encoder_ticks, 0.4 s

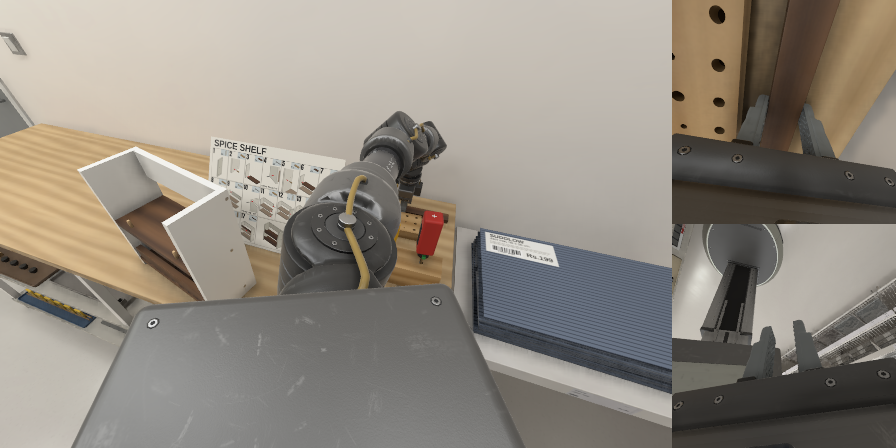R joints 138 14 -107 121 -65 57 -11, 327 -121 360, -30 -16 -94, 47 -88 0, 22. L joints 79 69 -122 32 -56 29 41, 358 828 15, 4 7 -100, 41 91 8, 35. Torso joints 791. Base. Head 85 42. Camera 57 83 633, 6 74 -67, 100 -9 0
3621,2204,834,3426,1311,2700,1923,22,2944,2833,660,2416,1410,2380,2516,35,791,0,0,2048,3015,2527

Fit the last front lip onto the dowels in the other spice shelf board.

3621,2205,834,3427,1312,2700,1924,22,3047,2869,669,2475,1326,2305,2482,25,791,0,0,2048,3014,2527
